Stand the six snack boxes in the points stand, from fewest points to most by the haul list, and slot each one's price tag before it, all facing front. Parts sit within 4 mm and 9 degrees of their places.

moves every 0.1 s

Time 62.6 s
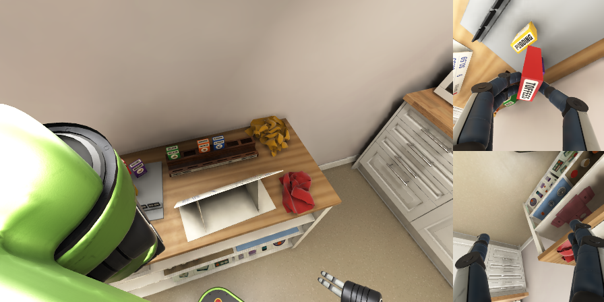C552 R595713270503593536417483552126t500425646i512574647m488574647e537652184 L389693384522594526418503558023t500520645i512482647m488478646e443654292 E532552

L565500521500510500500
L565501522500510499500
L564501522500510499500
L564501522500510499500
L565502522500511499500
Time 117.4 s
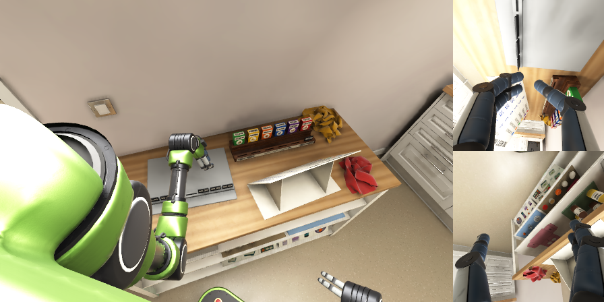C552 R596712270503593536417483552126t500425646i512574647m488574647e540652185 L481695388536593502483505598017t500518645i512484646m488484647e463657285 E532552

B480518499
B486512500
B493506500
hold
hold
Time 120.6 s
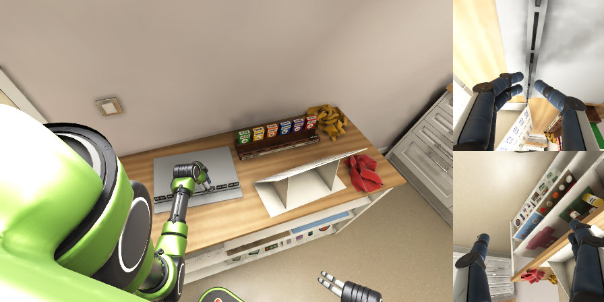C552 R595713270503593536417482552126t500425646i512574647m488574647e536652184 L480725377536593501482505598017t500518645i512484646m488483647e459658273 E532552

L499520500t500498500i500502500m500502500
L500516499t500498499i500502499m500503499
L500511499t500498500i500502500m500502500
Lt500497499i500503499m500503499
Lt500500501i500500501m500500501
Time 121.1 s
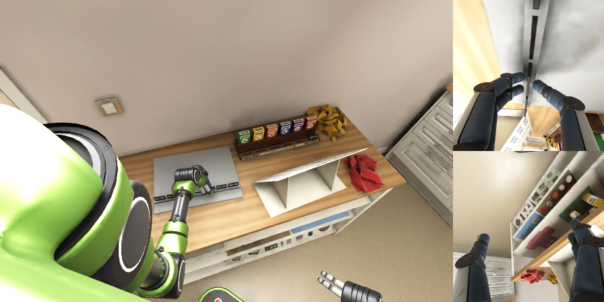C552 R595713270503593536417482552126t500425646i512574647m488574647e536652184 L480731377536593502482505598013t500515645i512486646m488486646e459658275 E532552

Lt500498499i500502499m500502499
Lt500499501i500502501m500502501
Lt500497500i500504500m500504500
Lt500497501m500504501
Lt500496501i500505500m500505500
Lt500496500i500504500m500505500
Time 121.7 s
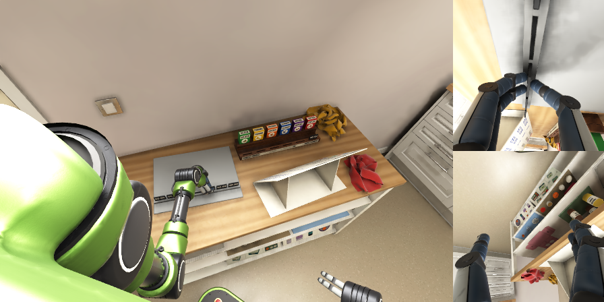C552 R595713270503593536417482552126t500425646i512574647m488574647e536652184 L480732377536593502482505598003t500511646i512491647m488491647e459658275 E532552

Lt500495500i500505500m500506500
Lt500499500i500501500m500501500
Lt500494497i500504498m500504497
Lt500490495i500507497m500508496
Lt500487493i500509495m500510495
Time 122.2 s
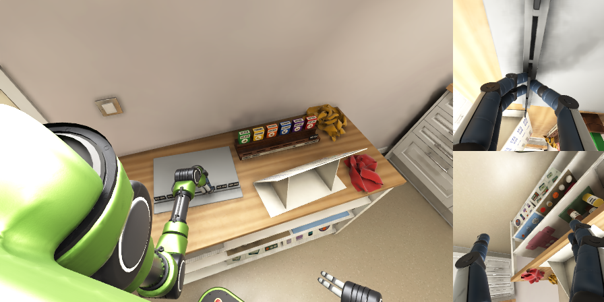C552 R595713270503593536417482552126t500425646i512574647m488574647e536652184 L480732377536593502482505598000t500509645i512492647m488493647e459658275 E532552

hold
Lt500488495i500510496m500510496
Lt500489495
hold
hold
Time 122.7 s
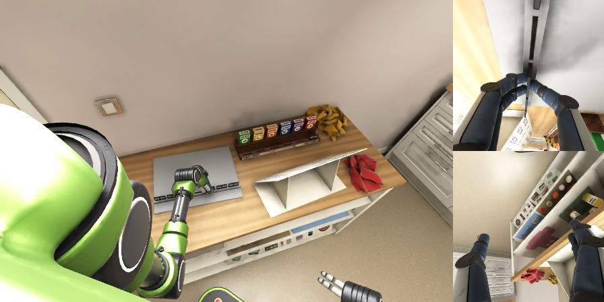C552 R595713270503593536417482552126t500425646i512574647m488574647e536652184 L480732377536593502482505598000t500509645i512493646m488493647e459658275 E532552

L500495499
L500491499
L501485501
L504481505501499500500
L510481514500499501500
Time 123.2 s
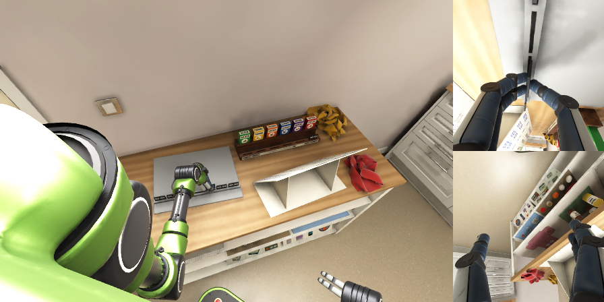C552 R595713270503593536417482552126t500425646i512574647m488574647e536652184 L481727378536593502482505598000t500509645i512492646m488493647e459658275 E532552

L516482523500499502500
L524485534500498503500
L529486541500497504500
L533487547500497505500
L534488548500497506500
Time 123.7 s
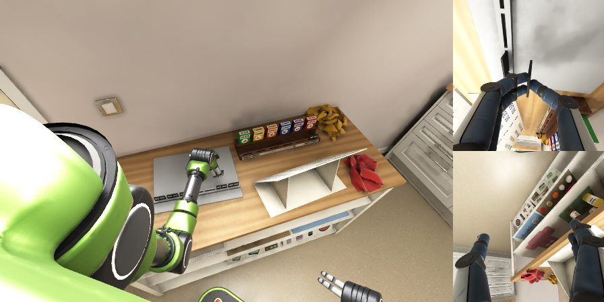C552 R595713270503593536417482552126t500425646i512574647m488574647e536652184 L492721394530595503478504598000t500509645i512493646m488493647e462656289 E532552

L534488547500497506500
L532488544500497506500
L527489538
L523491531500498503500
L516493522
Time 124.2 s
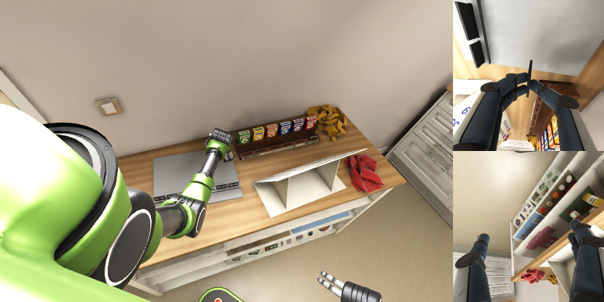C552 R595713270503593536417482552126t500425646i512574647m488574647e536652184 L504717412524597503475503597000t500509645i512493646m488493647e470649310 E532552

L510495514
L505497507
L502498502
hold
hold
hold
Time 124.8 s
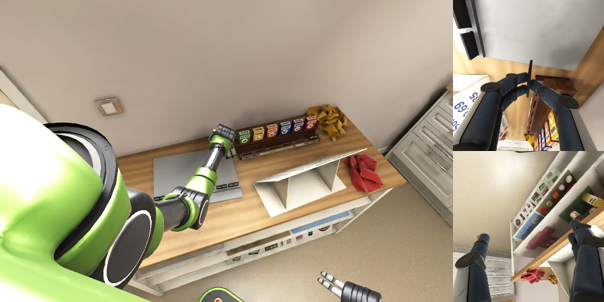C552 R595713270503593536417482552126t500425646i512574647m488574647e536652184 L507716415523597503474503597000t500509645i512493646m488493647e472646314 E532552

B501499500
B507494500
B517483500
L502500499500500501500 B528473500
L506500500 B535466500
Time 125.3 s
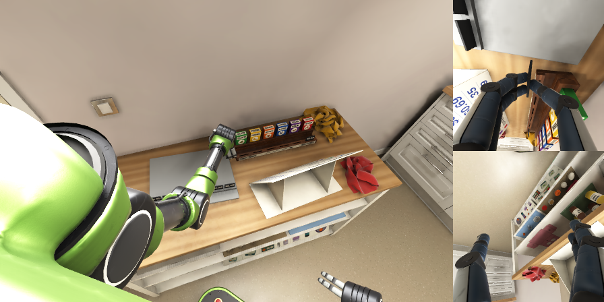C552 R597712270504593536416483552126t500425646i512574647m488574647e540652185 L509716415524597504474503597000t500509645i512493646m488493647e477646315 E532552

B536466500
Lt500490496i500510495m500511495 B531470500
B520480500
hold
hold
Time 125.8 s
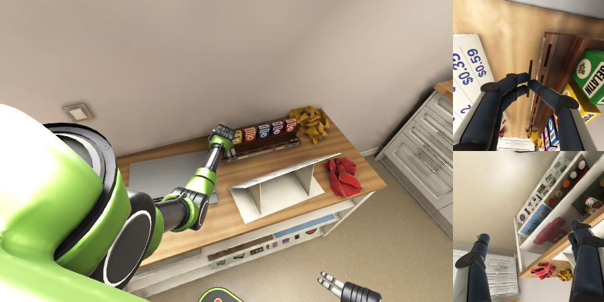C552 R592714269502593536417482552126t500425646i512574647m488574647e531652182 L503716414521598503474502597000t500509645i512493646m488493646e467646312 E532552

hold
hold
R505502502
hold
hold
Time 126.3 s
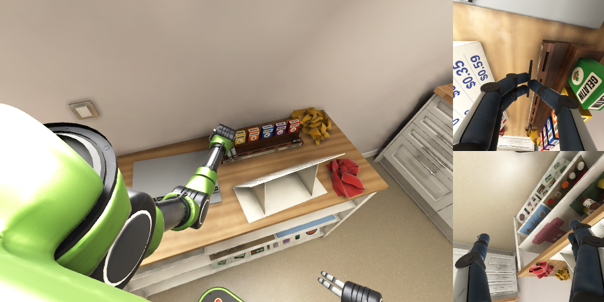C552 R595713270503593536417482552126t500425646i512574647m488574647e537652184 L507716415523597503474503597000t500509645i512493646m488493646e473646315 E532552

hold
L497498497
hold
hold
hold
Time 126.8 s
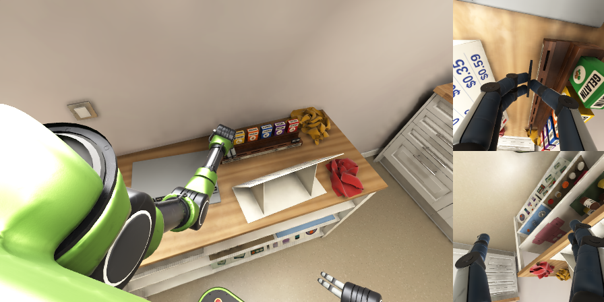C552 R595712270503593536417483552126t500425646i512574647m488574647e537652184 L507716415523597504474503597000t500509645i512493646m488493646e473646315 E532552

L501500500
L500501502
R500500498 L497502505
L493504510
L491508514
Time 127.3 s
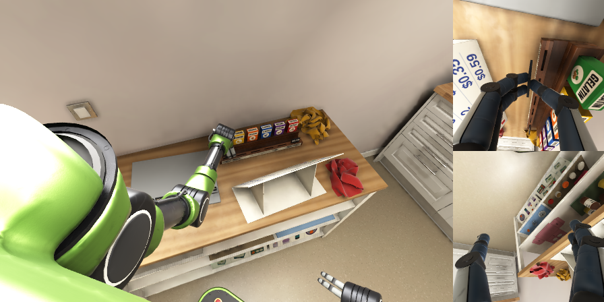C552 R594713270503593536417482552126t500425646i512574647m488574647e536652184 L505717416522597503474503597000t500509645i512493646m488493646e472645316 E532552

L491513515500500500500
L493516513
L496515507
L499511502
hold
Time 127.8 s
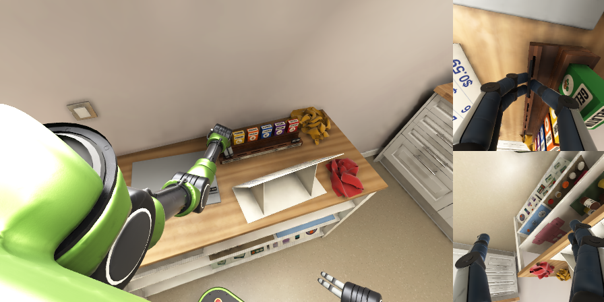C552 R595713270503593536417482552126t500425646i512574647m488574647e536652183 L503723421522597503474503597000t500509645i512493646m488493646e473640323 E532552

hold
hold
hold
hold
L500501501
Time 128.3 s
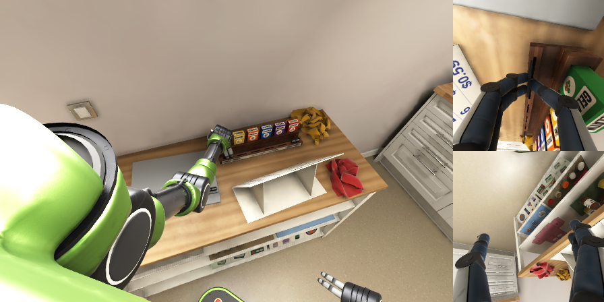C552 R595713270503593536417482552126t500425646i512574647m488574647e536652184 L503724421522597503474503597000t500509645i512493646m488493646e473640324 E532552

L499502503501501500500
L499502503
L499502502
L499502500
L499504499
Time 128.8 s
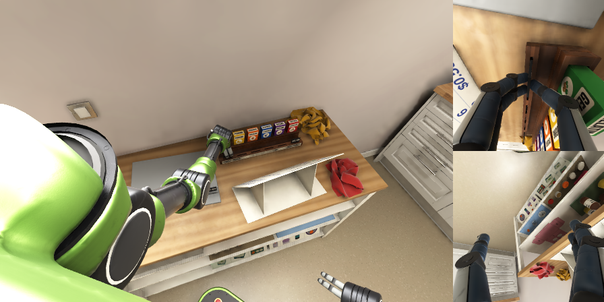C552 R595713270503593536417482552126t500425646i512574647m488574647e536652183 L503725423522597504475502597000t500509645i512493646m488493646e474639326 E532552

L500504499
L501504500501500500500
L502503499
L502502499
L500503499501500497500
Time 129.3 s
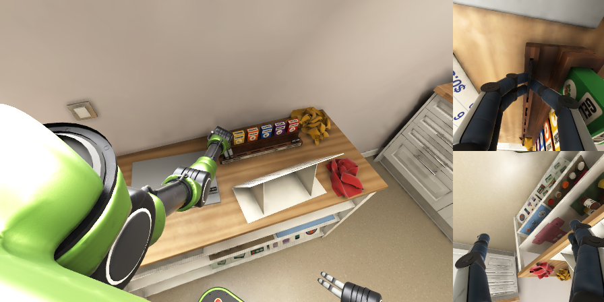C552 R595713270503593536417482552126t500425646i512574647m488574647e536652183 L503727423522597504475501597000t500509645i512493646m488493646e474638327 E532552

L497505498502501493500
L495507497503501490500
L494507498503501489500
L496504498503500492500
hold
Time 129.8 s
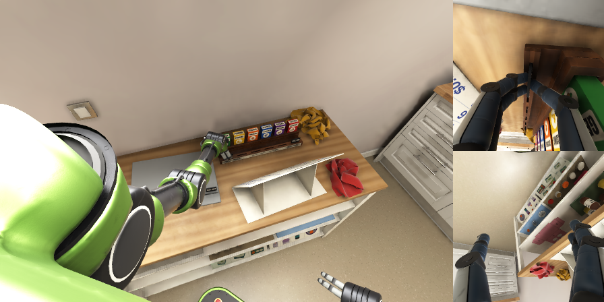C552 R595713270503593536417482552126t500425646i512574647m488574647e536652184 L502730423534594507476501597000t500509645i512493646m488493646e471640325 E532552

hold
hold
Lt500492497i500507497m500508497
Lt500497499i500502499m500503499
Lt500501500i500499500m500499500
Lt500502500i500498500m500498500
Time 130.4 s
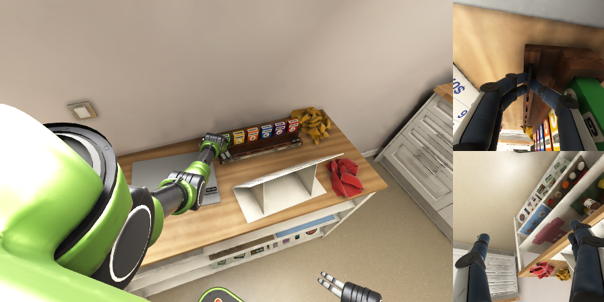C552 R595713270503593536417482552126t500425646i512574647m488574647e536652184 L502730423535593508476501597001t500510645i512492646m488492647e470640325 E532552

Lt500503500i500497500m500497500
Lt500504500i500496500m500496500
hold
Li500497500m500496500
hold
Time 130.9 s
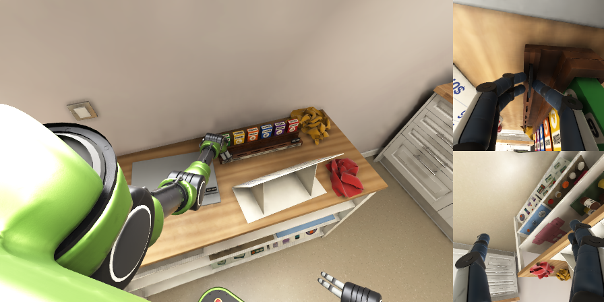C552 R595713270503593536417482552126t500425646i512574647m488574647e536652184 L502730422535593508476501597010t500515645i512488646m488488647e470640325 E532552

Li500498500
hold
L500494499
L500489499
L499482498t500501500
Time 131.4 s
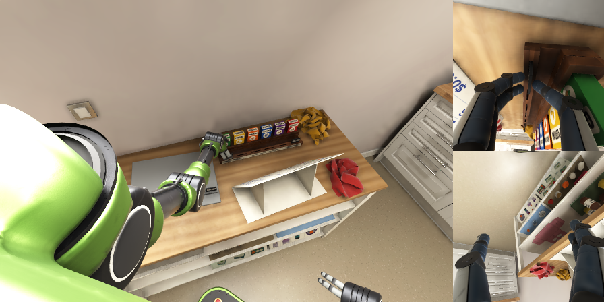C552 R595713270503593536417482552126t500425646i512574647m488574647e536652183 L502728423535593508476501597012t500515645i512486646m488486647e470641324 E532552

L497478493
L493480483499501500500
L489485472t500502500i500498500m500498500
L483491459499502500500
L478495449499502500500m500498500
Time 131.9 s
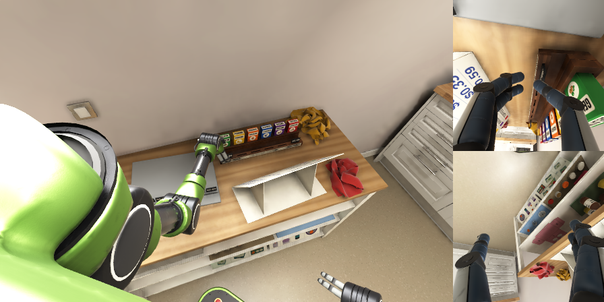C552 R595713270503593536417482552126t500425646i512574647m488574647e536652183 L498721412535593507477502597016t500517645i512484646m488484647e467648311 E532552

L475498442498502500500
L475499439498503500500
L475500439498503499500
L476500441498503499500
L478500448
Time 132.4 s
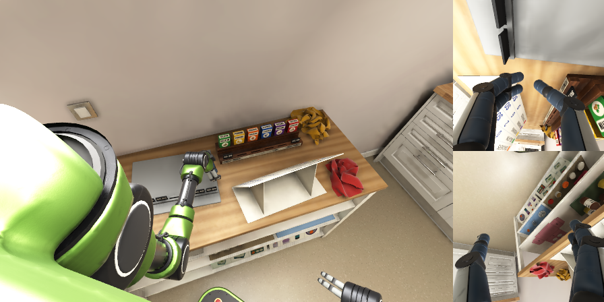C552 R595713270503593536417482552126t500425646i512574647m488574647e536652184 L487721387536593503481504598016t500517645i512484646m488484647e461657285 E532552

L482500456498502500500
L487500468
L491500479
L495500489
hold
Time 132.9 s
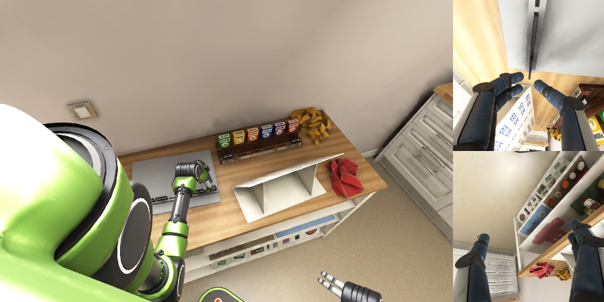C552 R595713270503593536417482552126t500425646i512574647m488574647e536652184 L482721376536593502482505598016t500517645i512484646m488484647e459658273 E532552

hold
hold
L500502499
L499505499
L499511499
L499516499501500499500
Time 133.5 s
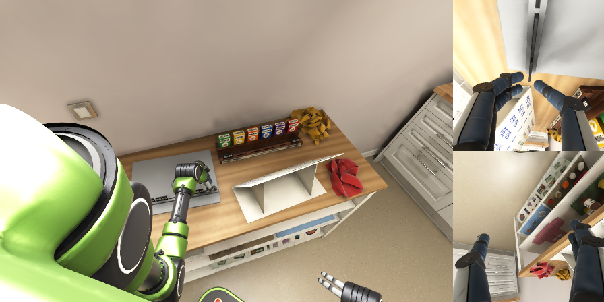C552 R595713270503593536417482552126t500425646i512574647m488574647e536652184 L482723376536593501482505598016t500517645i512484646m488484647e459658273 E532552

L499520499
L499520499m500501500
L499516500t500496499i500502500m500504499
L500511499t500498500m500502500
L500506499t500495498i500503499m500504498
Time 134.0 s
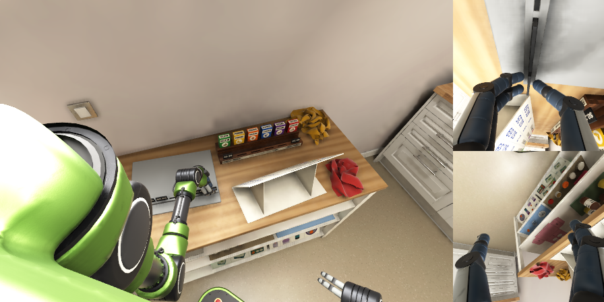C552 R595713270503593536417482552126t500425646i512574647m488574647e536652184 L482731376536593502482505598013t500515645i512485646m488486646e459658274 E532552

L500502499t500501500i500501500m500499500
Lm500499500
Lt500498501i500502501m500502501
Li500504501m500504501
Li500504500
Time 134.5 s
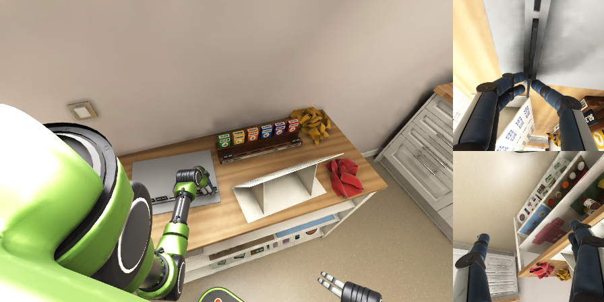C552 R595713270503593536417482552126t500425646i512574647m488574647e536652184 L482732376536593502482505598007t500513645i512488647m488488647e459658274 E532552

Lt500496500i500506500m500505500
Lt500495500i500506499m500506499
Li500505500m500506500
Lt500498499i500502499m500502499
Lt500494496i500505497m500505497
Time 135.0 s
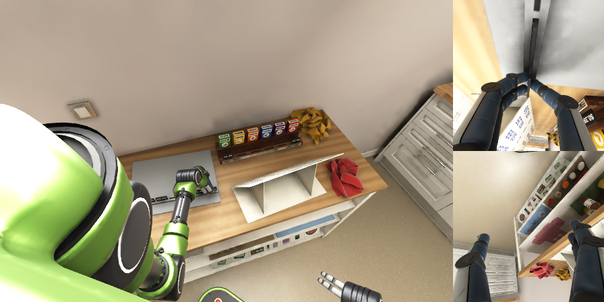C552 R595713270503593536417482552126t500425646i512574647m488574647e536652184 L482732376536593502482505598001t500510646i512492647m488492647e459658274 E532552

Lt500489494i500509495m500508495
Lt500488494m500509496
Lm500509496
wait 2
L500495499
L500489500
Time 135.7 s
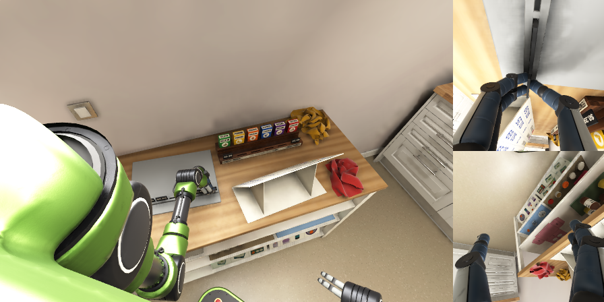C552 R595713270503593536417482552126t500425646i512574647m488574647e536652184 L482731376536593502482505598000t500509644i512493646m488493646e459658274 E532552

L502482503500499501500
L504478509
L509476521500499502500
L513476533499498504500
L518476545499498505500
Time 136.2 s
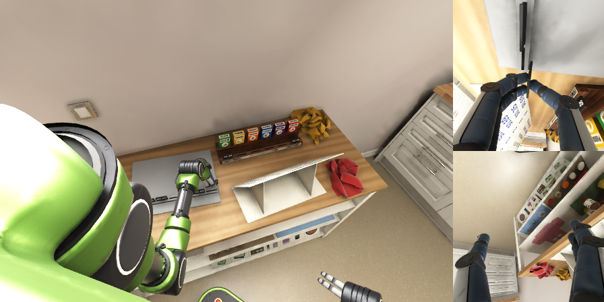C552 R595713270503593536417482552126t500425646i512574647m488574647e536652184 L484723383534594502481505598000t500509644i512493646m488493646e460657279 E532552

L521476552499497506500
L523476555500497507500
L523476554500496507500
L520479548500497506500
L516482539500497504500
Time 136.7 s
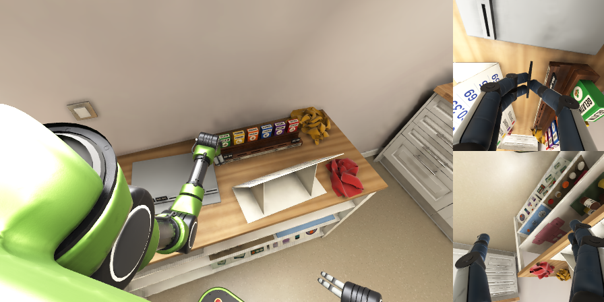C552 R595713270503593536417482552126t500425646i512574647m488574647e536652184 L494713405525597503476504597000t500509644i512493646m488493646e466652302 E532552

L512487527
L507490518501499502500
L503494509
hold
hold
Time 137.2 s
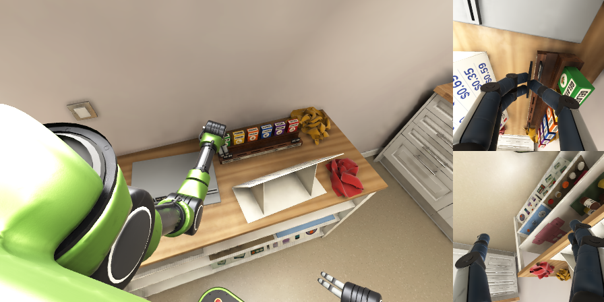C552 R595713270503593536417482552126t500425646i512574647m488574647e536652184 L497710414522598503474502597000t500509644i512493646m488493646e469648311 E532552

hold
B503497500
B512489500
B524479500
L505500500 B534470500
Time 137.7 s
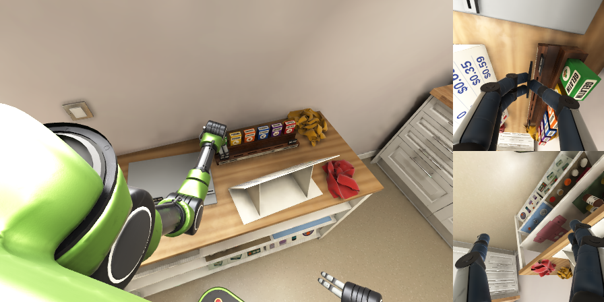C552 R597712270504593536416483552126t500425646i512574647m488574647e538652184 L499709414523597504474502597000t500509644i512493646m488493646e470648312 E532552

B539466500
B538466501
B531472501
B520481500
B508493500
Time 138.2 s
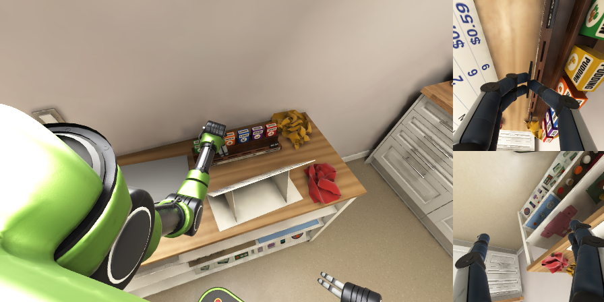C552 R592713269502593536417482552126t500425646i512574647m488574647e531652182 L494710413521598503474502597000t500509644i512493646m488493646e463648309 E532552

hold
hold
hold
hold
hold
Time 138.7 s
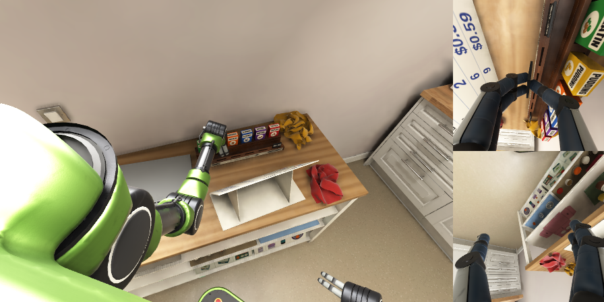C552 R595712270503593536417483552126t500425646i512574647m488574647e537652184 L498710414522597504474502597000t500509644i512493646m488493646e470648311 E532552

hold
hold
hold
hold
hold
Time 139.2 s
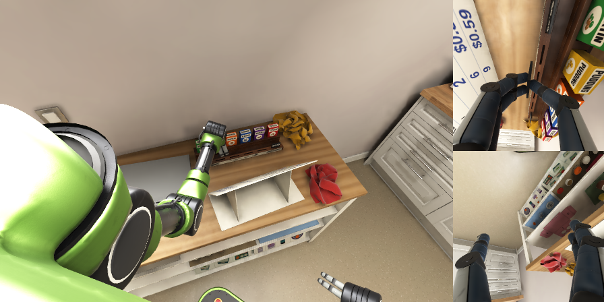C552 R595713270503593536417482552126t500425646i512574647m488574647e536652184 L497710414522597504474502597000t500509644i512493646m488493646e469648311 E532552

hold
L501500500
L499501502
L495504504
L491511507
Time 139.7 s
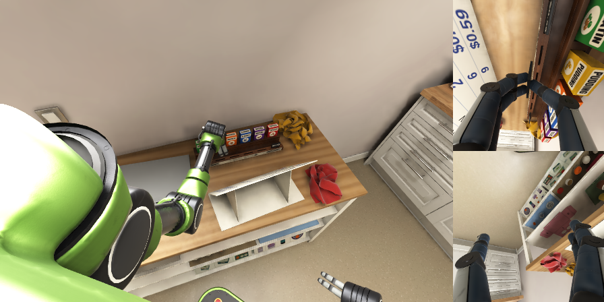C552 R594713270503593536417482552126t500425646i512574647m488574647e536652184 L496711415522598503474502597000t500509644i512493646m488493646e468648311 E532552

L489519509
L491526508
L495529506
R500500499 L498525502
L499517500
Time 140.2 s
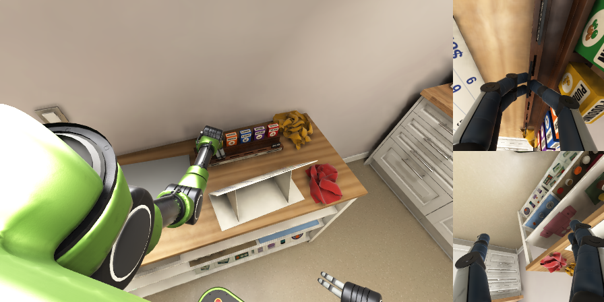C552 R595713270503593536417482552126t500425646i512574647m488574647e536652183 L493722418522598503474503597000t500509644i512493646m488493646e468645317 E532552

hold
L499502499
L500500499
hold
L500499499
L500499500
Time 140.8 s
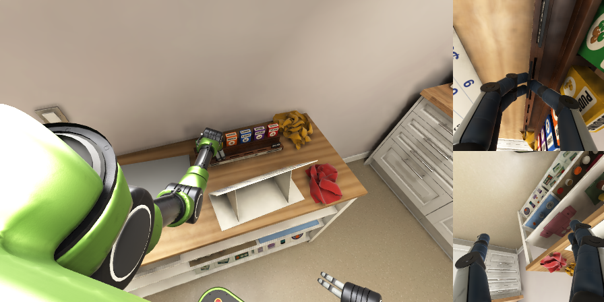C552 R595713270503593536417482552126t500425646i512574647m488574647e536652184 L493724418522598504474502597000t500509644i512493646m488493646e469645317 E532552

L499500502500501500500
L499502504499501499500
L499503504
L499504503
L499504501
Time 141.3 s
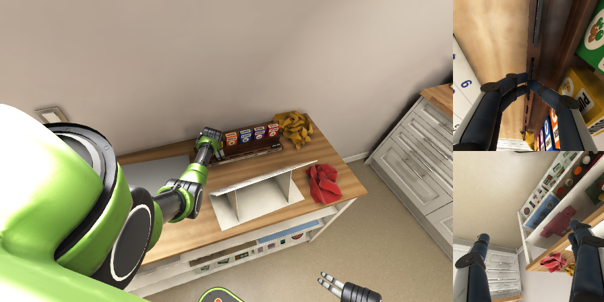C552 R595713270503593536417482552126t500425646i512574647m488574647e536652183 L493725419523597502475504597000t500509644i512493646m488493646e469643320 E532552

L500504501500500500500
L500504499
L501504499
L502503499
L502502500500500499500
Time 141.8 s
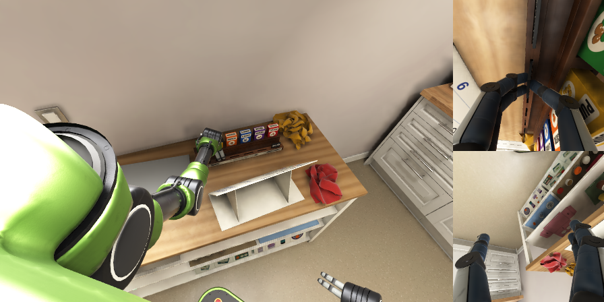C552 R594713270503593536417482552126t500425646i512574647m488574647e536652183 L493727420523597502475504597000t500509644i512493646m488493646e469642322 E532552

L500503499501501496500
L497506498502501493500
L495508497503501490500
L495507498503500490500
L496504498502500493500
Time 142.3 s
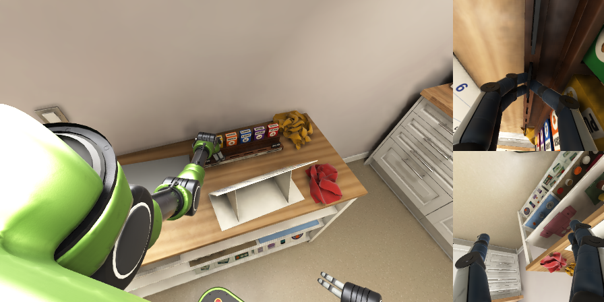C552 R595713270503593536417482552126t500425646i512574647m488574647e536652183 L493730420532594504477504597000t500509644i512493646m488493646e467643321 E532552

L498501499502500496500
hold
hold
L500499499500500500500
Lt500492497i500507497m500507497
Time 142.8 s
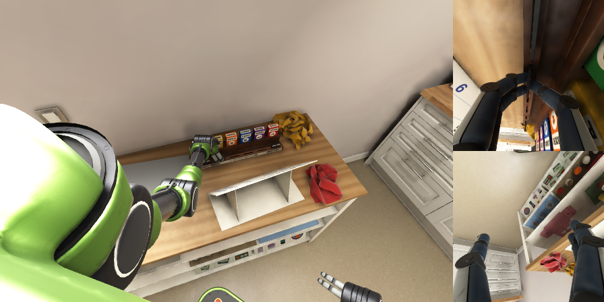C552 R595713270503593536417482552126t500425646i512574647m488574647e536652184 L492730420536593505477503597000t500509644i512493646m488493646e466643321 E532552

Lt500497499i500502499m500502499
Lt500501500i500499500m500499500
Lt500502500i500498500m500498500
Lt500503500i500497500m500497500
Lt500503500i500497500m500497500
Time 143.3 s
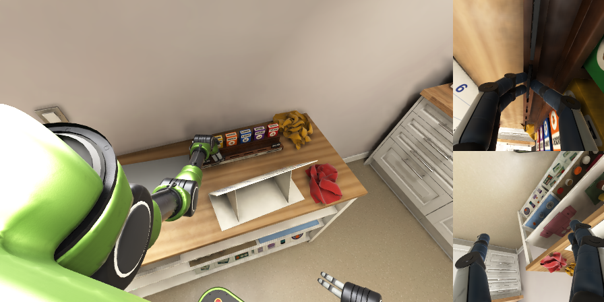C552 R595713270503593536417482552126t500425646i512574647m488574647e536652184 L492730420536593505477503597005t500512645i512490646m488490646e466643321 E532552

hold
Li500497500m500497500
L500498499
L500494499
L500488498
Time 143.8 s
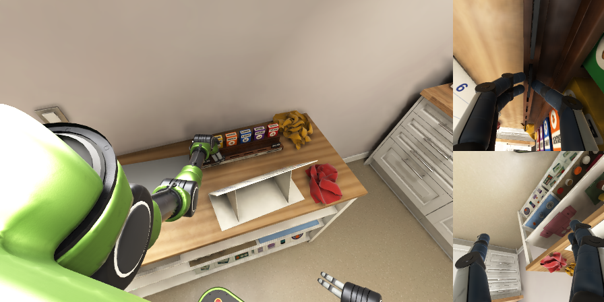C552 R595713270503593536417482552126t500425646i512574647m488574647e536652183 L492729420536593505477503597010t500513645i512487646m488487646e466643321 E532552

L499481498500498499500
L496476497499496498500
L490479494496489496500
L483484491494480492500
L475491487491470489500
